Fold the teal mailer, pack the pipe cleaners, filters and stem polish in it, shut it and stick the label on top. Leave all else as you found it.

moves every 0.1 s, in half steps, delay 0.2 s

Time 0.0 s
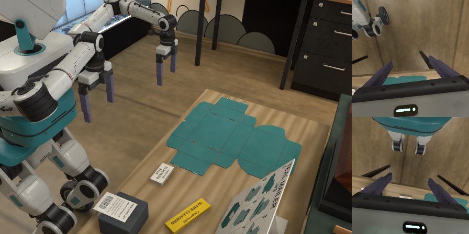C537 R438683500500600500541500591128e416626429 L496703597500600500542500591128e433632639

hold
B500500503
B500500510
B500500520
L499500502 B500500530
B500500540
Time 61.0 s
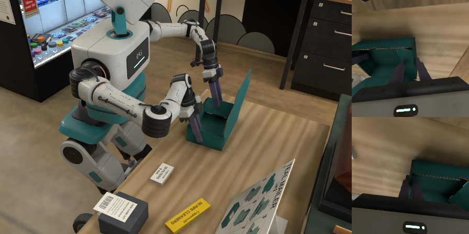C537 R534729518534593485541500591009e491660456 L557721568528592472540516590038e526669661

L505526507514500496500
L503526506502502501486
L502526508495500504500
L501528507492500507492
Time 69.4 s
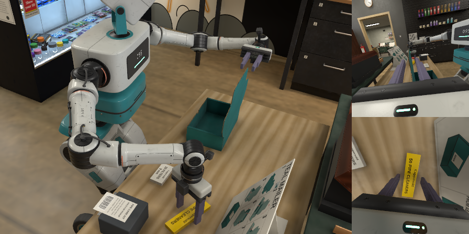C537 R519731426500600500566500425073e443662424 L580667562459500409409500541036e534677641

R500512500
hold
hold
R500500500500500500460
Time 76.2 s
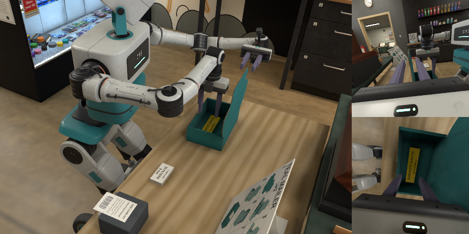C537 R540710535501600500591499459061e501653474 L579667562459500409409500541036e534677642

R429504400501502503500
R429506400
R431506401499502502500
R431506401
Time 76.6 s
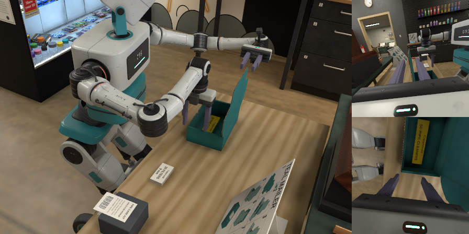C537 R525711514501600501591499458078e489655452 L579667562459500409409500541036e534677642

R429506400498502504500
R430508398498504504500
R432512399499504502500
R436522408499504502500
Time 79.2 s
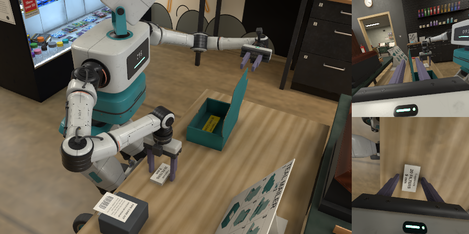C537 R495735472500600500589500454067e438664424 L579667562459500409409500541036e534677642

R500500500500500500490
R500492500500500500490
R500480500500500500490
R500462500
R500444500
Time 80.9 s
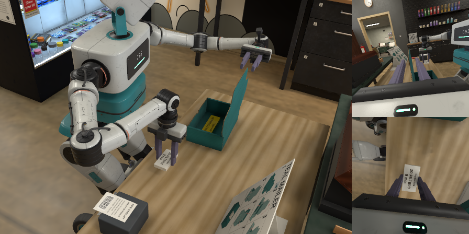C537 R500720479500600500589500455049e445659424 L579667562459500409409500541036e534677642

R563470586501496498500
R561474590
R562478591501498498500
R562482591
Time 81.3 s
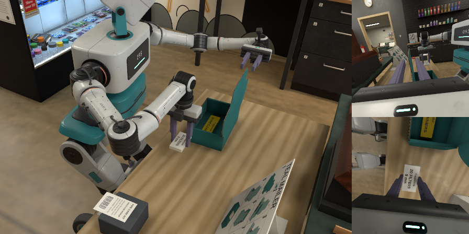C537 R514713497500600500591500458049e469658434 L579667562459500409409500541036e534677642

R562484591
R561484590
R561484590501498498500
R563484589
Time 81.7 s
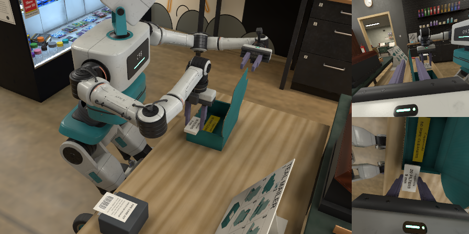C537 R527709517499600500591501458049e488655451 L579667562459500409409500541036e534677642

R562490588
R556512578
R546538561
R527566535502498496500
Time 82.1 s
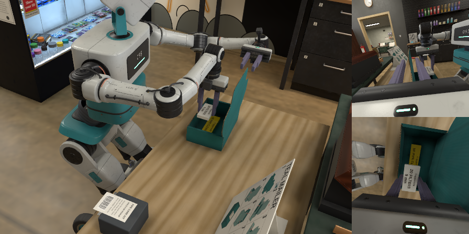C537 R540706537499600500591501459049e500652472 L579667562459500409409500541036e534677642

R510582510
R502582496
R500570496500500500500
R501548498
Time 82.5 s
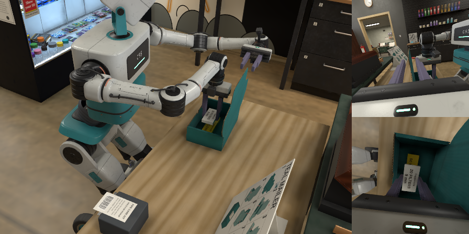C537 R545721543500600500591500460049e503657482 L579667562459500409409500541036e534677642

R500526500500500500517
R500510500
hold
R500502500
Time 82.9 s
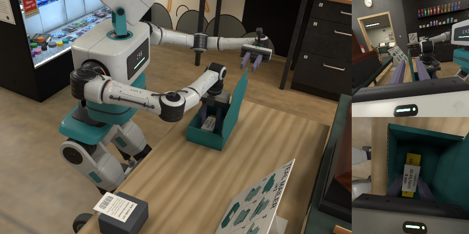C537 R545730543500600500591500460049e502663481 L579667562459500409409500541036e534677642

hold
hold
hold
R500478500
R500454500
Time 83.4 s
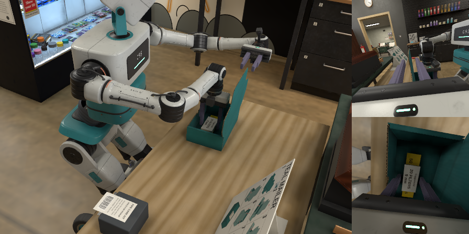C537 R545730543500600500591500460066e502663481 L579667562459500409409500541036e534677642

R501430498
R500420500
R500430500
R497452496
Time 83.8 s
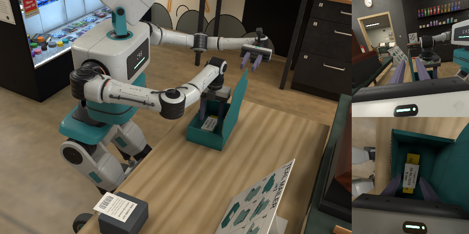C537 R545721543500600500591500460066e503659481 L579667562459500409409500541036e534677642

R487476473
R476494444
R463502416
R455504398
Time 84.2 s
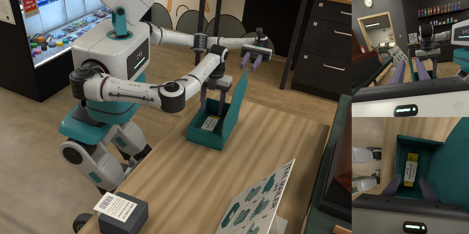C537 R544710541500600500591500460066e502653479 L579667562459500409409500541036e534677642

R450504391
R450504391
R453504390499502502500
R456502388499510502507
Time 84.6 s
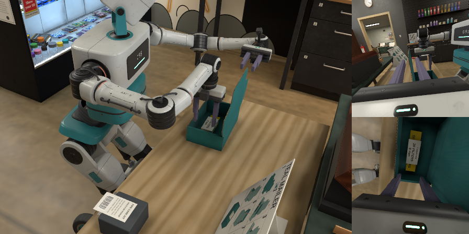C537 R535710520501600500591499460066e493655458 L579667562459500409409500541036e534677642

R459502387499530502500
R463504387499552502500
R466506386501562503500
R469504385501562503500
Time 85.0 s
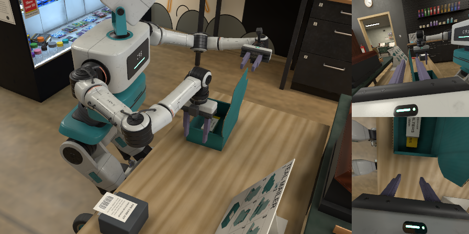C537 R525711495501600500587499450066e476656439 L579667562459500409409500541036e534677642

R470502384499562502500
R469504385497562501500
R469504385497562501500
R471504385499562502500
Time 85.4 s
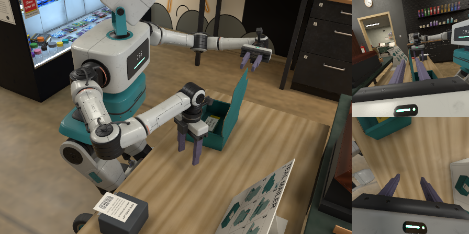C537 R518712470500600501554500416073e456657428 L579667562459500409409500541036e534677642

R471504385500562500500
R469504385500562500500e438488489
R469502385497562501500e447490494
R471502386497562501500e459494496
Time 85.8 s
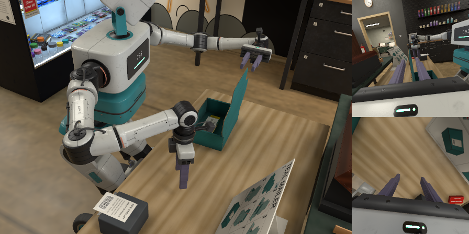C537 R511713445500600501509501400073e440657423 L579667562459500409409500541036e534677642

R471506386499562502500
R470504384498562499500
R470504384498562499500
R469502385497562501500
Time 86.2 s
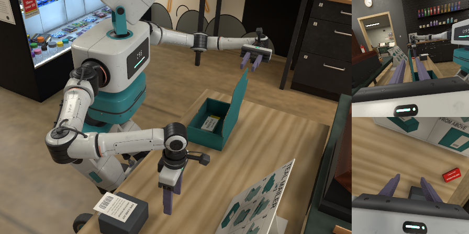C537 R505713419500600501462501408073e430655422 L579667562459500409409500541036e534677642

R471502386497562501500
R472504387498562499500
R475512395498558499500
R478520411497550501500
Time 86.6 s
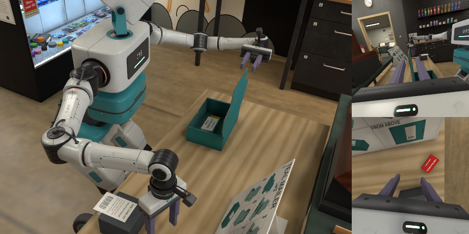C537 R497714394500600501423500436073e429655422 L579667562459500409409500541036e534677642

R486530442497530501500
R495538475497510501500
R501532494
R503518499
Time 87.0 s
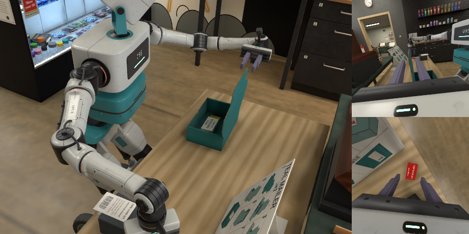C537 R492718375500600501405501468073e434656423 L579667562459500409409500541036e534677642

R503508499
hold
hold
hold
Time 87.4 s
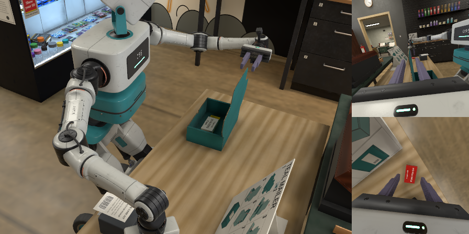C537 R492723374500600500405500468073e435658423 L579667562459500409409500541036e534677642

R501526498500502500500
R501552498
R501550498500502500500
R501534498
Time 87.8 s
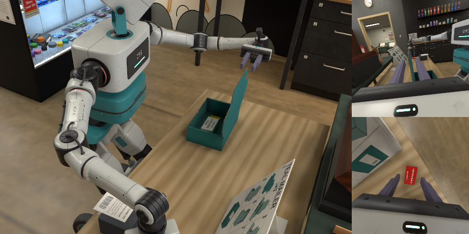C537 R492727374500600500405500469073e435659423 L579667562459500409409500541036e534677642

R501520498
R501514498
hold
hold
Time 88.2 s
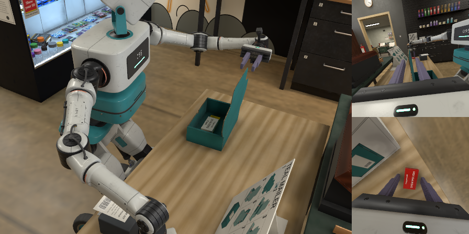C537 R493734374500600500405500469073e436661423 L579667562459500409409500541036e534677642

R499500502500500500460
R500500500500500500460
R500500500500500500460
R502498501500500500460
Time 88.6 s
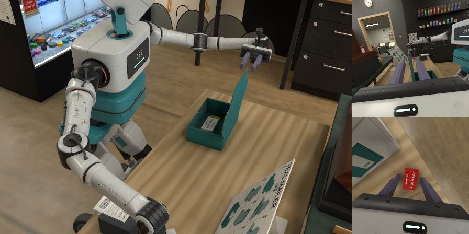C537 R493735374500600500405500469073e436662423 L579667562459500409409500541036e534677642

R500498500500500500460
R500500500500500500490
R500498500500500500490
R500486500500500500490
R500470500
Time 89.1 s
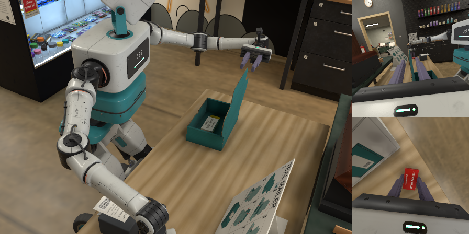C537 R493735374500600500405500469044e436662423 L579667562459500409409500541036e534677642

R500452500
R500442500
R500460500
hold
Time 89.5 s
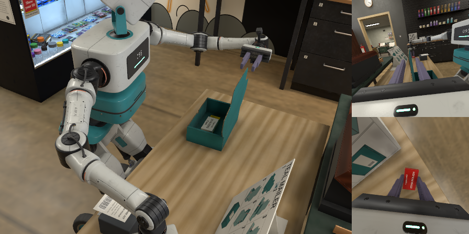C537 R493730374500600500405500469044e436660423 L579667562459500409409500541036e534677642

R500500500
hold
hold
hold
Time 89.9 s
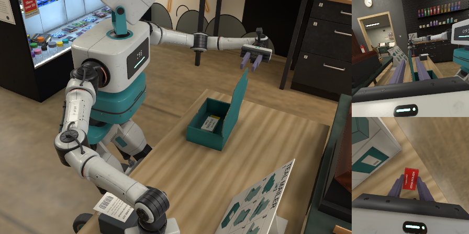C537 R493723374500600500405500469044e436658423 L579667562459500409409500541036e534677642

R509498530500480500500
R516494563500460500500
R521488591500442500500
R525488609503430499500
R528488620503426499500e479488498
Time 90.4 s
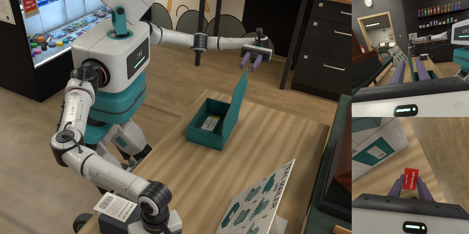C537 R495723380500600499411499455044e432658422 L579667562459500409409500541036e534677642

R528486620502424501500e496492500
R528486620502424501500e507498499
R528488620504424502500
R528488620504424502500
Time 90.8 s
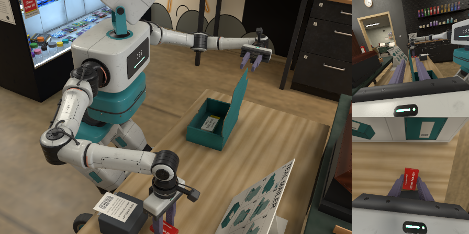C537 R500720405500600498447499415044e427657422 L579667562459500409409500541036e534677642

R531486619503424499500
R531488619502424501500
R529488618502424501500
R529486618502424501500
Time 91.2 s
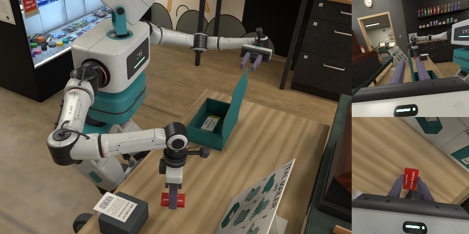C537 R506718428500600499495499400044e432657422 L579667562459500409409500541036e534677642

R529486618502424501500e568498514
R529488618502426501500e578494520
R530490616502428501500
R533488616503434499500
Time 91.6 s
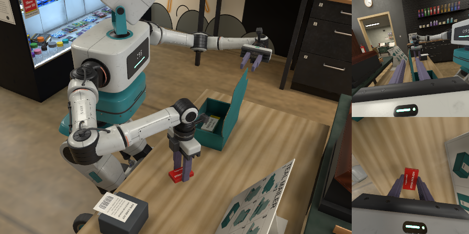C537 R513714457500600499557500418044e447657425 L579667562459500409409500541036e534676642

R536484615501446498500
R538486614501470498500
R543486614
R546486613
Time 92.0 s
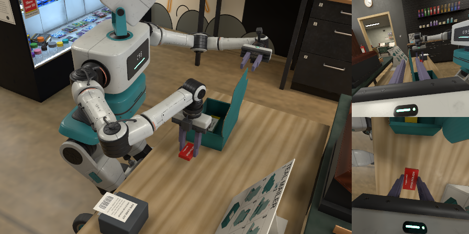C537 R520712483500600500590500456044e466657433 L579667562459500409409500541036e535678642

R547486612500500500500
R547486610
R547486612
R547486612
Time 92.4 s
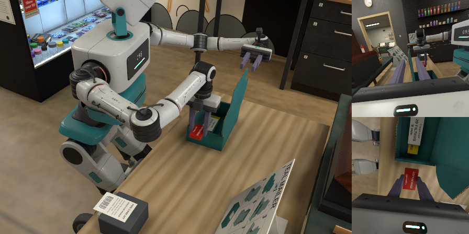C537 R530709508499600499591500459044e486655449 L579667562459500409409500541036e535678642

R547492607
R543512596
R534536580502500496500
R521552545
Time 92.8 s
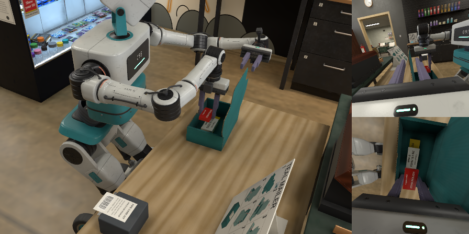C537 R540706532499600499591501459044e500652471 L579667562459500409409500541036e535678642

R509558512
R504564497
R501564498
R498546499
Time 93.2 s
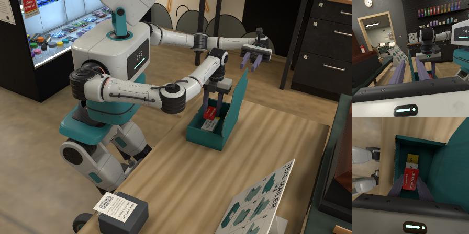C537 R545714544500600499591500460044e503656482 L579667562459500409409500541036e535678642

R499526497500500500517
R501510498
hold
hold
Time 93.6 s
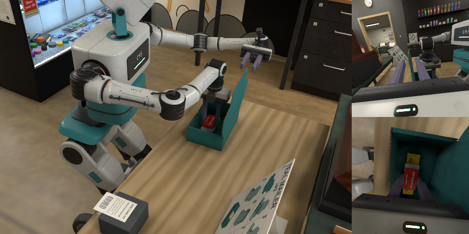C537 R545726543500600500591500460044e502661481 L579667562459500409409500541036e535678642

hold
hold
hold
hold
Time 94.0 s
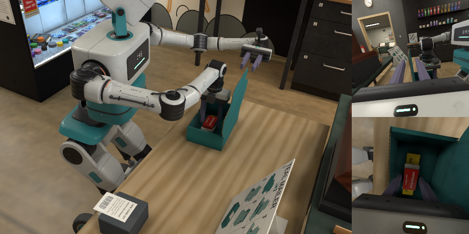C537 R545726543500600500591500460061e502661481 L579667562459500409409500541036e535678642

R500480500
R500456500
R500432500
R500422500
R500444500
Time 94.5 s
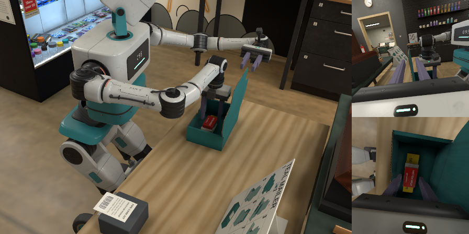C537 R545722543500600500591500460061e503659481 L579667562459500409409500541036e535678642

R497472496
R491474479503500499500
R484462457506500497500
R475448437509500496500
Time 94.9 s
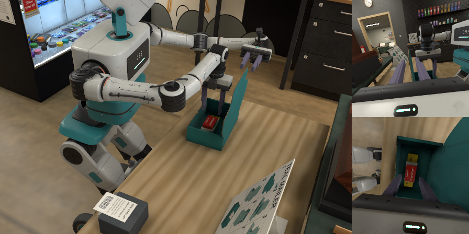C537 R545709542500600500592500460061e503653481 L579667562459500409409500541036e535678642

R470436425511500497475
R469430419511500497500
R467430418512500495500e445470413
R468432417514500496500e435464415
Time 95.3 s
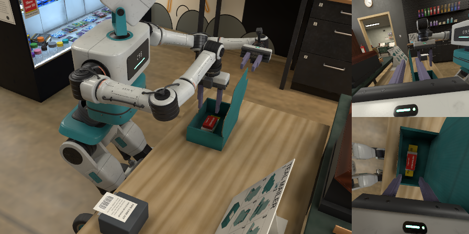C537 R539697528504600508591499459061e497650465 L579667562459500409409500541036e535678642

R475434416513500498500e437478427
R505446414514500496500
R537466415514500496500
R561488426511500497500
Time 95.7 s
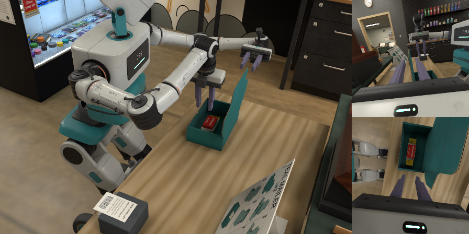C537 R534682510509598517591499459036e483644447 L579667562459500409409500541036e535678642

R570504442509500496500
R554520463506500497500
R531530480
R515526494
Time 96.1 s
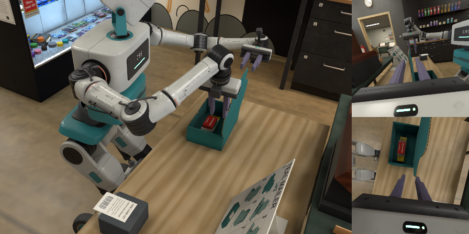C537 R546680495511596526591500459036e479646443 L579667562459500409409500541036e534678642

R504516500
hold
hold
hold
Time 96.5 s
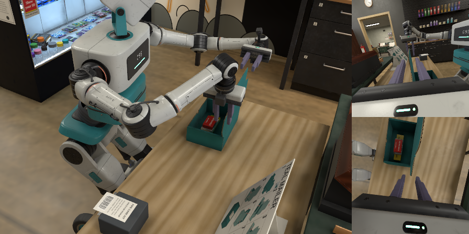C537 R549685493512596527591500460036e480649443 L579667562459500409409500541036e534678642

R503522504501500503500 L497500480501500503500
R507546508503500506500 L491500461
R509560514 L486502454501500503500
R506560515 L485500460
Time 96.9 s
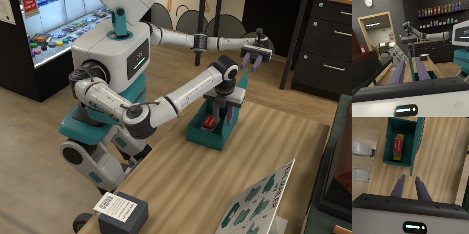C537 R549688494510596527591502459036e480649443 L579667560459500409409499541036e535678641

R502544513 L489500474e500514491
R503524506500500500464 L494500485500500500464e499514490
R503510504
hold
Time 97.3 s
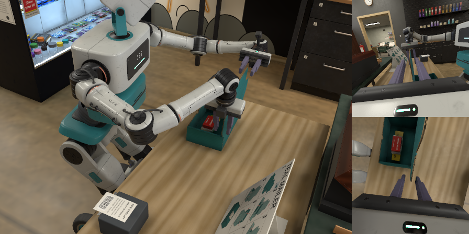C537 R550699497509596528591503459036e481655444 L576667552459500409409498541036e534681639

hold
hold
hold
hold
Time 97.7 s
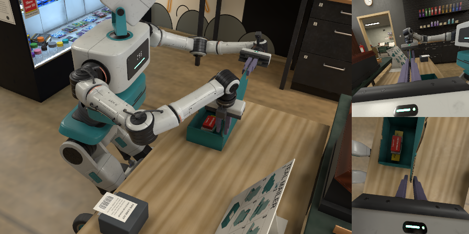C537 R551700497509596528591503460008e481656444 L576667552459500409409498541002e534682639

hold
L497502501497500496500
L491502504490500476500
L482504508480500453500
L473510513469500431500
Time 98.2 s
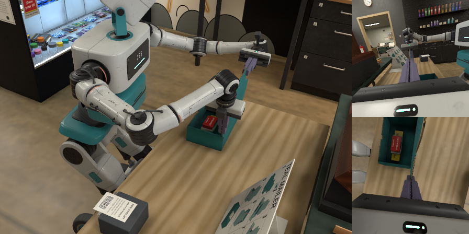C537 R551700497509596528591503460002e481656444 L576667552459500409409502541002e534682639

L467516514462500414500
L467526514457500404500
L470534513455500398500
L478540511455502398500e477538501
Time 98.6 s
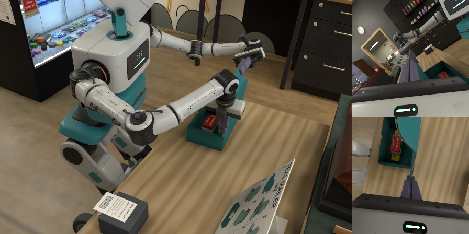C537 R551700497510596528591502460002e481656444 L570669554459500409421550535002e530687643

L485544506455502398500e481534492
L495546502455500398500e484534482
L503548499455500398500e489530474
L511544497456500401500e497524469
